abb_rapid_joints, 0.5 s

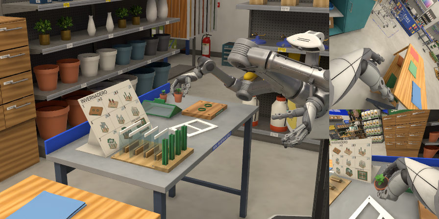R joints 35 55 -1 101 -119 74 -120, 679 -296 177, 26 61 -75, 92 -39 1, 42, tips 14 21 134, 26 79 135, 7 79 135, -11 47 60. L joints 119 36 78 143 -74 -102 -17, 283 545 309, 93 3 -36, 19 -88 43, 104, tips 9 10 133, 25 -112 135, 6 -113 135, -11 -113 131. Torso joints 593. Base. Camera 575 1999 865, 8 -94 -32, -100 -8 -1
T_ROB_R: MoveAbsJ [34.9,54.8,-0.5,100.6,-119.5,74.3,-120.2], vmax, fine, tool0;
T_ROB_R: g_MoveTo 42.4;
T_ROB_R: Set_thumb [13.6,20.6,134.2];
T_ROB_R: Set_index [25.8,79.5,135.4];
T_ROB_R: Set_middle [6.6,78.8,135.0];
T_ROB_R: Set_ring [-10.9,47.0,60.3];
T_ROB_L: MoveAbsJ [119.1,35.8,78.1,142.6,-74.1,-102.1,-16.8], vmax, fine, tool0;
T_ROB_L: g_MoveTo 103.7;
T_ROB_L: Set_thumb [8.8,9.9,133.1];
T_ROB_L: Set_index [24.9,-112.5,134.8];
T_ROB_L: Set_middle [6.5,-112.5,135.3];
T_ROB_L: Set_ring [-11.4,-113.2,131.3];
Set_torso [593.2];
Set_base [0.0,0.0,0.0];

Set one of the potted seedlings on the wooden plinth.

T_ROB_R: MoveAbsJ [14.9,61.3,14.2,108.3,-116.7,71.7,-118.5], vmax, fine, tool0;
T_ROB_R: g_MoveTo 27.4;
T_ROB_R: Set_thumb [12.7,34.6,131.0];
T_ROB_R: Set_index [24.4,72.3,134.1];
T_ROB_R: Set_middle [6.1,73.0,133.8];
T_ROB_R: Set_ring [-10.9,47.1,60.3];
T_ROB_L: MoveAbsJ [119.1,35.6,78.1,142.6,-74.1,-102.0,-16.6], vmax, fine, tool0;
